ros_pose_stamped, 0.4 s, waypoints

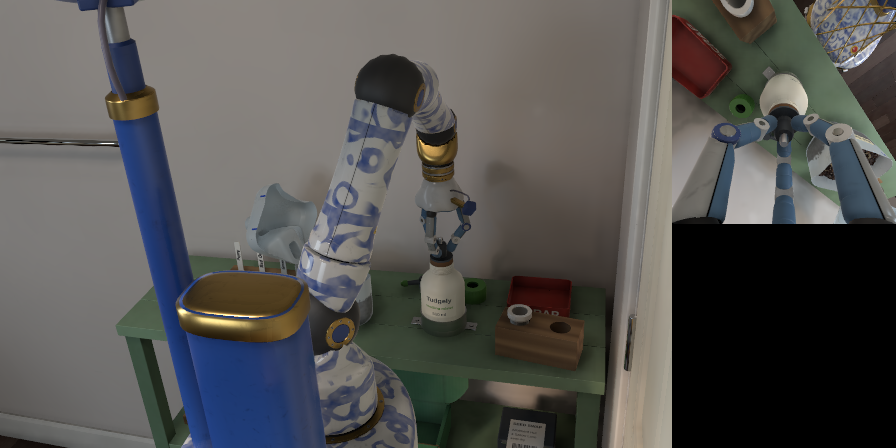R 481 -99 187, 0 0 -100, -30 96 0, 20, tips 0 -18 147, 15 9 147, -15 9 147. Base. Camera -772 -336 900, 84 30 -45, 29 -95 -10
pose: {position: {x: 0.4810, y: -0.0989, z: 0.1869}, orientation: {x: -0.150, y: 0.989, z: 0.000, w: 0.001}}
gripper: {position: 0.0196}
thumb: {thumb_x: 0.0000, thumb_y: -0.0177, thumb_z: 0.1470}
index: {index_x: 0.0153, index_y: 0.0093, index_z: 0.1470}
middle: {middle_x: -0.0153, middle_y: 0.0090, middle_z: 0.1471}
base: {forward: 0.0000, left: 0.0000, turn_left: 0.000}

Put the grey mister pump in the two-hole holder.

pose: {position: {x: 0.4812, y: -0.0988, z: 0.1872}, orientation: {x: -0.150, y: 0.989, z: 0.000, w: 0.001}}
gripper: {position: 0.0021}
thumb: {thumb_x: 0.0000, thumb_y: -0.0062, thumb_z: 0.1413}
index: {index_x: 0.0014, index_y: 0.0012, index_z: 0.1390}
middle: {middle_x: -0.0013, middle_y: 0.0008, middle_z: 0.1392}
